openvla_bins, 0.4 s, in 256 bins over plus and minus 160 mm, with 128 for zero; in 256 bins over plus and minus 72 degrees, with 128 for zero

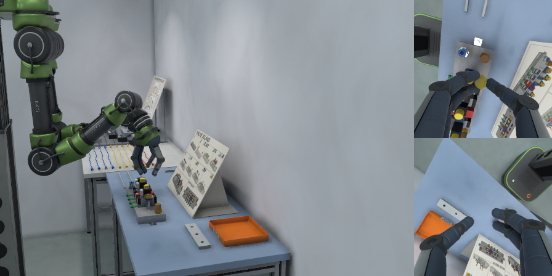R -195 108 1480, 0 98 21, -88 -10 46, 29, tips 0 -24 146, 12 22 146, -12 23 147. L -270 117 1931, 0 98 22, 90 -10 43, 9, tips 0 13 144, 12 -13 146, -12 -13 146. Base. Camera 1453, 0 -98 -21

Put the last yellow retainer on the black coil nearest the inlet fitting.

128 128 128 128 128 128 60 128 128 128 128 128 128 128 128 128 124 136 93 128 139 130 0 128 128 128 128 128 128 128 128 128 128 128 128
